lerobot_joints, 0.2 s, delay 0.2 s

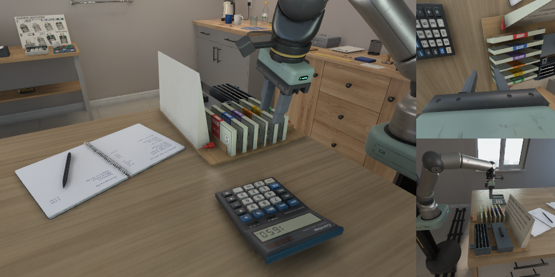R joints -135 -44 -106 90 -53 87 38, 569 -37 123, -1 -22 -98, -6 -97 22, 39. Torso joints 463. Base. Camera 913 376 350, -37 -79 -49, -90 44 -1
{"j1.pos": -135.4, "j2.pos": -43.6, "j3.pos": -106.2, "j4.pos": 89.7, "j5.pos": -52.8, "j6.pos": 86.8, "j7.pos": 37.8, "grip.pos": 35, "t1.pos": 463.3, "forward.pos": 0.0, "left.pos": 0.0, "turn_left.pos": 0.0}

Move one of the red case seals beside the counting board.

{"j1.pos": -113.5, "j2.pos": -40.4, "j3.pos": -96.5, "j4.pos": 105.7, "j5.pos": -48.4, "j6.pos": 78.1, "j7.pos": 31.4, "grip.pos": 35, "t1.pos": 463.3, "forward.pos": 0.0, "left.pos": 0.0, "turn_left.pos": 0.0}
